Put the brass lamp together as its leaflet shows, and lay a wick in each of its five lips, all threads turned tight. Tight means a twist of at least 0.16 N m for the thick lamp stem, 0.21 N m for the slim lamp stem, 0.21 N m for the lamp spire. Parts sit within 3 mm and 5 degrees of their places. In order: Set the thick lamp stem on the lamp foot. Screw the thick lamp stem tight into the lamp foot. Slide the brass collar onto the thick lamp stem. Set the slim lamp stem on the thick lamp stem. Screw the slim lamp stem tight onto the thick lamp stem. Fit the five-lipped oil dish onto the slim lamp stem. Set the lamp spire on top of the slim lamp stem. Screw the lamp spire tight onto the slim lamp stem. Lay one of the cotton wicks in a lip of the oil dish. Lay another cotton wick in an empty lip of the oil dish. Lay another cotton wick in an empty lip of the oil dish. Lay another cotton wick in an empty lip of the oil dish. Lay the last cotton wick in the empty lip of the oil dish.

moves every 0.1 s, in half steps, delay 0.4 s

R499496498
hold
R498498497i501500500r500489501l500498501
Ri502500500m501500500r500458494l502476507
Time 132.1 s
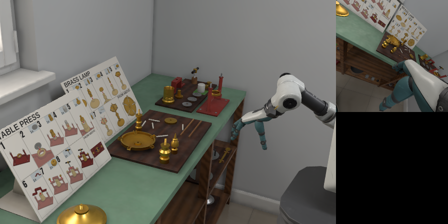C525 R576670564500600500416500555096t515488623i521606624m504606625r487607622l472604602e667654567

Rm502500500r502436467l506446496
Rm502500500r503447447l507438468
Ri501500500r502475452l504460454
hold
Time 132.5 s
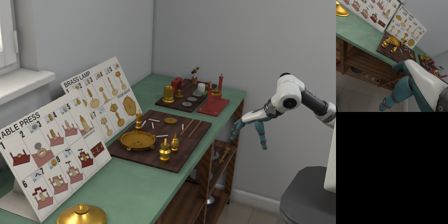C525 R575670564500600500416500555096t515488623i522605624m504606625r487601622l472603603e667654568

Rl501500485
Rr500500498l501500497
Rl501500498
R499496498500502500500r500500499
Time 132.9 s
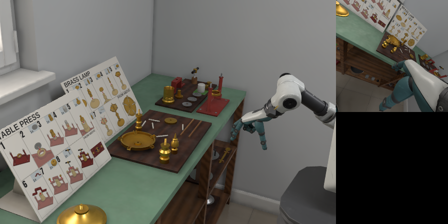C525 R575670564500600500416500555096t515488623i523605624m506606625r490540571l478538570e667654567

R496496497498504501500l500500498
R495496496495506503500l500500498
R494496497493508504500
R494496497493510504500
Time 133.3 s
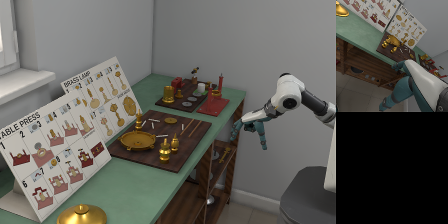C525 R575670564500600500416500555096t515488623i524605624m506606625r490540567l479539562e667654567

R492496498490512506500
R492496498489514509500
R491494496486518508500
R488494495484520509500
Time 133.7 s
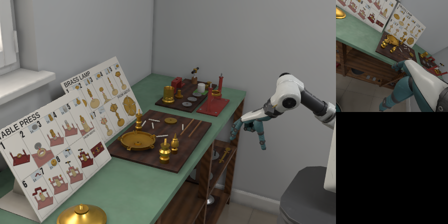C525 R575670564498600497419501558096t515488623i524605624m506606625r490540566l478539560e666654567

R486494496483522510500
R485494497483524510500
R483492498481526511500
R483490498479528512500
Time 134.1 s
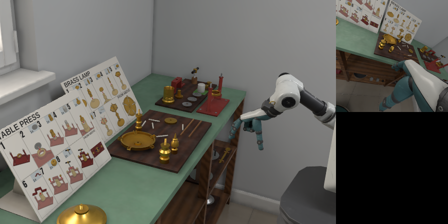C525 R572669563491599487427502568096t515488623i524605624m506606625r490540566l478539560e666654567

R483490498477530513500
R482490501475532512500
R482490501473534513500
R480488502471536514500
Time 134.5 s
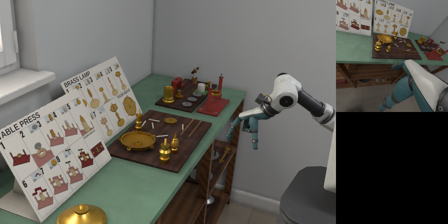C525 R569669563480595476440508580096t515488623i524605624m506606625r490540566l478539560e664656567

R480488502469536515500
R479488503468538516500
R478488506467540514500
R479488507465542515500
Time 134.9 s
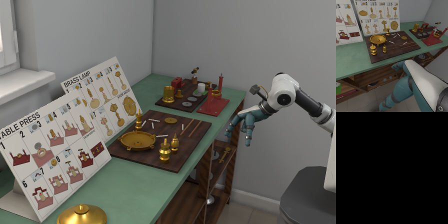C525 R565667563464586465460520589096t515488623i524605624m506606625r490540566l478539560e662657566

R479486507465544515500
R480488509462544514500
R481488511461544513500
R482488513459546514500
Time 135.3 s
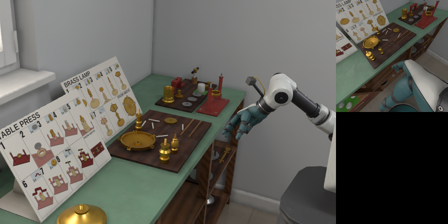C525 R559664564444572459483539591096t515488623i524605624m506606625r490540566l478539560e660658566

R482488513459548514500
R484490512457548513500
R485492513457548513500
R486492515457548513500
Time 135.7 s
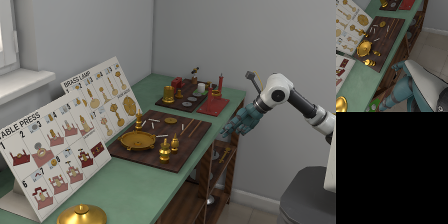C525 R554661567424553463506563577096t515488623i524605624m506606625r490540566l478539560e658659565

R487492514456550511500
R487494514453550510500
R489496513453548510500
R491498512453548510500
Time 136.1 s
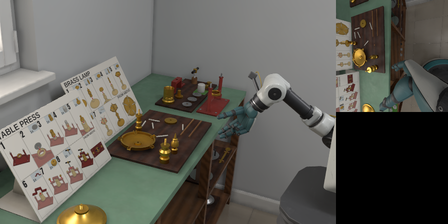C525 R550659571409536479522585548096t515488623i524605624m506606625r490540566l478539560e655661564

R492500511452550509500
R493500508451550507500
R492500507451548507500
R494504506451546507500
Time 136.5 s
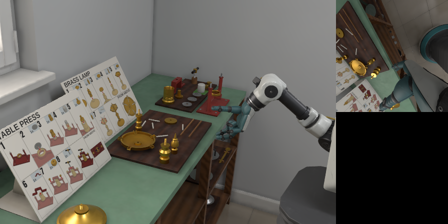C525 R547658576403525504525597506096t515488623i524605624m506606625r490540566l478539560e652662564

R495504503452546504500
R494504501452546504500
R495504498452546504500
R495504496451544502500
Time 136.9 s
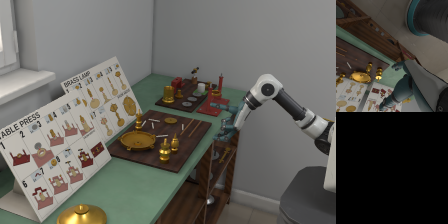C525 R546659579408526530514592463096t515488623i524605624m506606625r490540566l478539560e648663563

R494504494451544502500
R494504494453542501500
R495504491454540500500
R494502490454540500500
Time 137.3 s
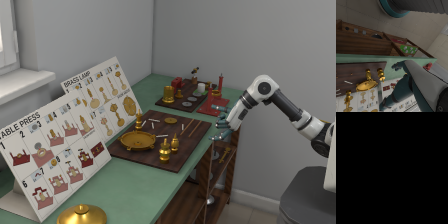C525 R545661580421539548494572431096t515488623i524605624m506606625r490540566l478539560e645664562

R493502488454538500500
R492500486455536498500
R494498485457536497500
R494498485458534499500
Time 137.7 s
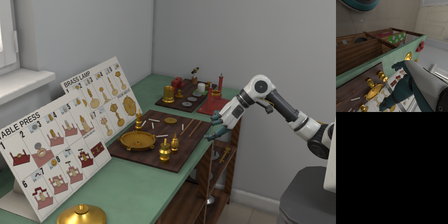C525 R544664579437557553469544416096t515488623i524605624m506606625r490540566l478539560e642665561

R493498483460532498500
R491496484461530497500
R491496484464528497500
R491494484464526497500
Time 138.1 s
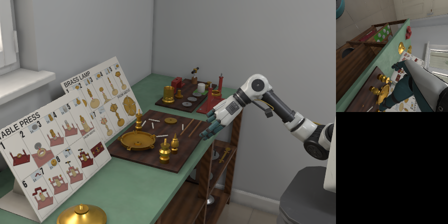C525 R544665577451573548448520417096t515488623i524605624m506606625r490540566l478539560e639666560

R491494484466526496500
R492494486469524497500
R492494486470522496500
R492492486472520495500
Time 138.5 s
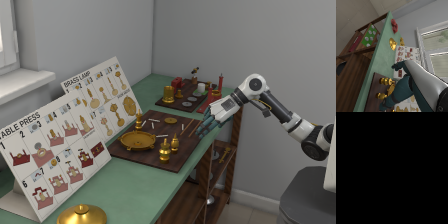C525 R542666573463587532429496430096t515488623i524605624m506606625r490540566l478539560e636666560

R493492488475518496500
R493494488476516498500
R494492490478516498500
R494492490483514498500
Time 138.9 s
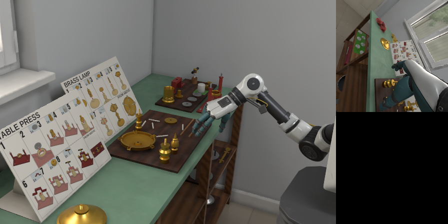C525 R540665570470594516417483447096t515488623i524605624m506606625r490540566l478539560e634666559

R495492491485512497500
R495494491485510497500
R496494493487508498500
R497494495490506499500
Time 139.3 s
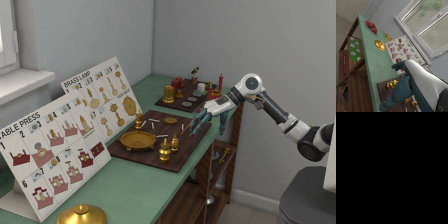C525 R539664568473596503411477461096t515488623i524605624m506606625r490540566l478539560e632667559

R498494497493504499500
R500496496
hold
hold
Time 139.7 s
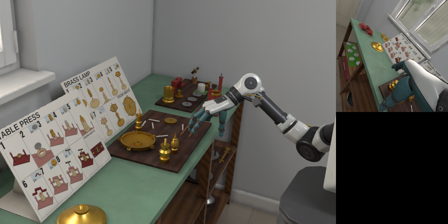C525 R538664566475597494408475470096t515488623i524605624m506606625r490540566l478539560e631667558

hold
hold
hold
R500494496
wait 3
R502496495
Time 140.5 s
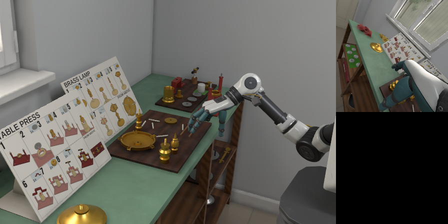C525 R538663566475597492408474471096t515488623i524605624m506606625r490540566l478539560e631667558

R500494496499500503500
R499490494500498509500
R495484491503494514500
R493478488504490519500
R492472486503488526500
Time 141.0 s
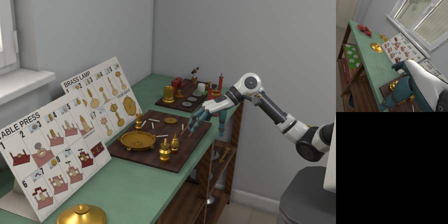C525 R538663566475597492408474471096t515488623i524605624m506606625r490540566l478539560e631667558

R493466488503490533500
R495458487503490537500
R496450489503492542500
R497444495503496546500
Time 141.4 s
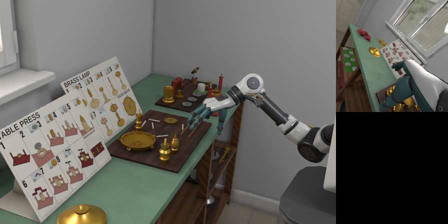C525 R536659564464593492413464466096t515488623i524605624m506606625r490540566l478539560e633667558

R502440503501500547500
R507434512502506549500
R510434522500512548500
R515436535499518547500
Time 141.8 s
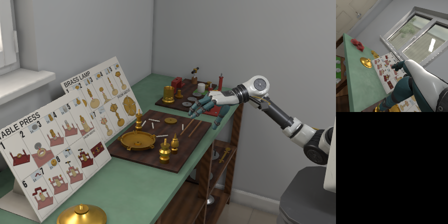C525 R534650562439579491430441460096t515488623i524605624m506606625r490540566l478539560e638669557

R521442550497526543500
R526452563493532536500
R530466573492538530500
R532482581489542522500
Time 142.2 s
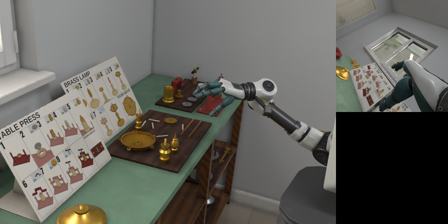C525 R535635567415553495452420463096t515488623i524605624m506606625r490540566l478539560e645670556

R536500588486544512500
R538518589486546503500
R538534584485544494500
R537550578484542488500
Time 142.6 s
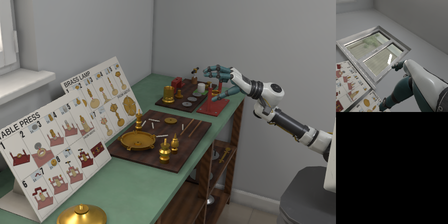C525 R540626582406530516467408477096t515488623i524605624m506606625r490540566l478539560e654670554

R538560568483538482500
R538570559483534478500
R536572548485528474500
R534572536484524472500
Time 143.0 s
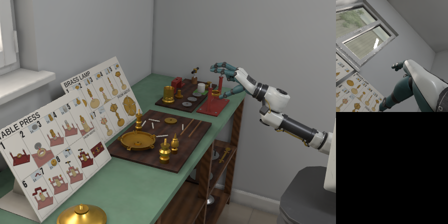C525 R549631602415533541463407499096t515488623i524605624m506606625r490540566l478539560e663669553

R531566522485518474500
R527556515489514476500
R524546510491510480500
R519536505493508483500
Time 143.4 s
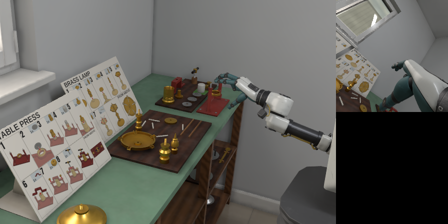C525 R558648615433552553450416520096t515488623i524605624m506606625r490540566l478539560e669668551

R513524502495506487500
R504510500
hold
R499498498
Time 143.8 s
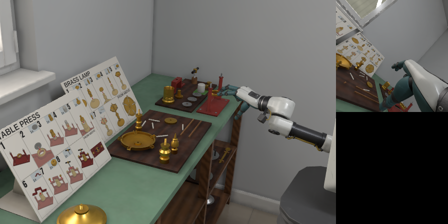C525 R565661619448566554440427532096t515488623i524605624m506606625r490540566l478539560e672668550

hold
hold
hold
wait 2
R496496497
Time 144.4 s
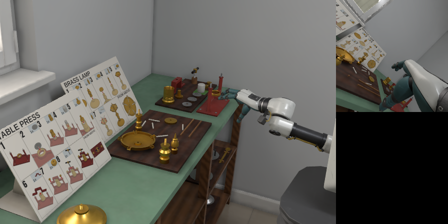C525 R566664619452569554437430534096t515488623i524605624m506606625r490540566l478539560e673668550

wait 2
R499496498
Rt500503501i500496501m500496500
R499506498496502497500t500512501i500485501m500488500
R499518498491502492500m500488500
R497532499486504487500t500513500i500489500m500488500
R497542499482506485500t500511500i500489500m500488500
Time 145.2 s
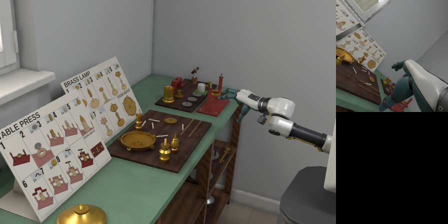C525 R566664619452569554437430534096t515488623i524605624m506606625r490540566l478539560e672668550

R497552499479508482500t500512500i500495500m500488500
R497556499476506481500t500507500i500496500m500495500
R498558501473506481500t500505500i500497500m500495500
R498560501473506481500t500505500i500496500l501500499
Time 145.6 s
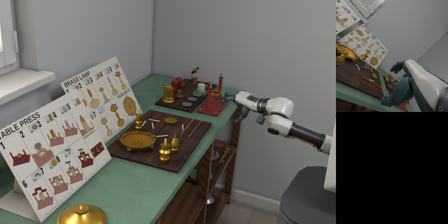C525 R566668619456575550434436539077t515500624i524590625m506594625r490540566l478539560e670670549

R497560499475506480500t500501500i500498500m500498500
R497560499475506480500t500508499i500496499m500496499r500500499
R497558502475506480500t500499500i500500499m501500500r501500500
R497560502475504480500i500501500
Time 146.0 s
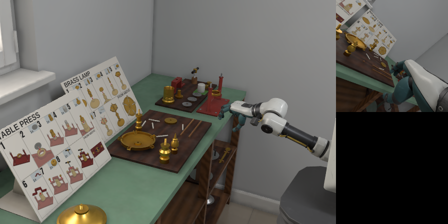C525 R566681619470588537429453553058t515511624i524584626m506584625r490540566l478539560e662674547

R498556501476504481500i500502500m500502500
R501550502478504485500r499500500
R500540500481504487500r499500500
R500530500487502489500
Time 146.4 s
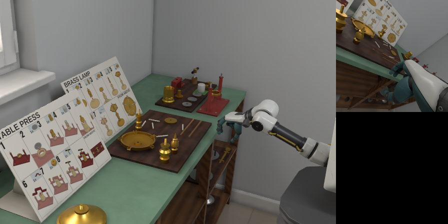C525 R566696619485597520426475563049t515516624i524579625m506580625r490540566l479539559e651676546

R499516498492500493500
hold
hold
hold
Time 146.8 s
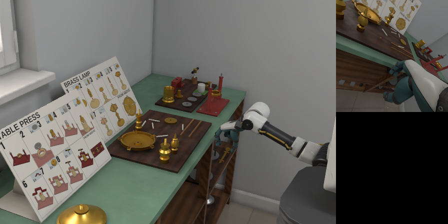C525 R566708619497600503426496567054t515513624i524581625m506582625r490540566l479539559e643676547

hold
hold
R502496499
hold
hold
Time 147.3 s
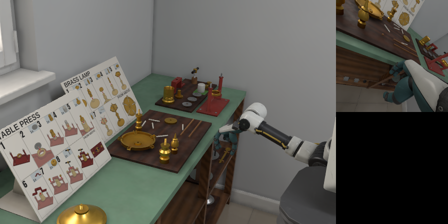C525 R566710619500600500426500567054t515512624i524581625m506582625r490540566l479539559e640675548

hold
R501494497
R501484497e501488502
R499468498e500472500
R500452500e499458498
R501448497e500454500
R501446497e500454500
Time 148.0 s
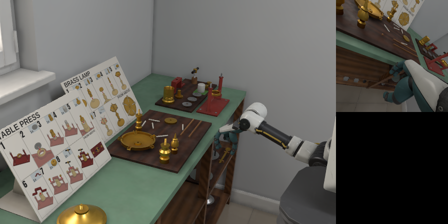C525 R566710619500600500426500567054t515512624i524581625m506582625r490540566l479539559e640675548

R501454497e499456498
R501458497e501456497
R501460497e501456497
R501460497e501458497
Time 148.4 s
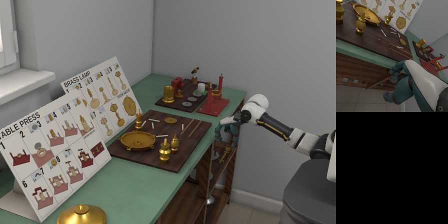C525 R566700620500600500426500567054t515512624i524581625m506582625r490540566l479539559e640668548

R501460497e501458497
R501458497e501458497
R501460497e501458497
R501462497e501458497
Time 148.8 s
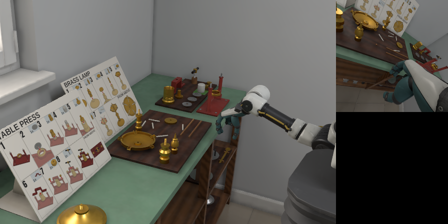C525 R566691620500600500426500567054t515512624i524581625m506582625r490540566l479539559e640658548

R501462497e501458497
R501468497e500460496
R498480497e501472497
hold
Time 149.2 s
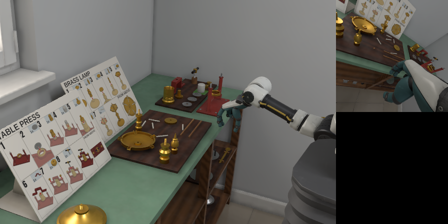C525 R567683620500600500426500567054t515512624i524581625m506582625r490540566l479539559e639649547

R501500497
hold
hold
hold
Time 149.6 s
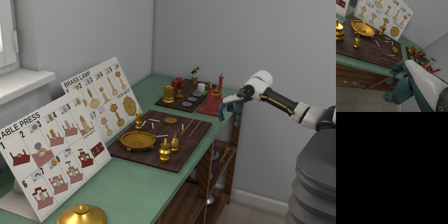C525 R566678619500600500426500567054t515512624i524581625m506582625r490540566l479539559e639641546

B501501504
B504504517
B507508533
B510512548
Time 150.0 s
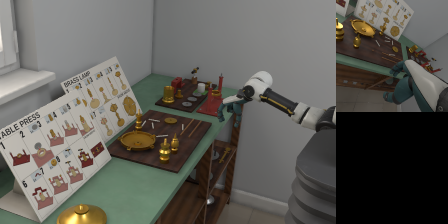C525 R567678620500600500426500567054t515512624i524581625m506582625r490540566l479539559e639642546

B513515559
B514517564
B514517563
B512515557
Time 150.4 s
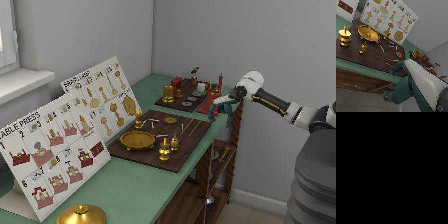C525 R553678614500600500422500562054t515512624i524581625m506582625r490540566l479539559e632642546

B509512546
B506507531
B503503513
hold
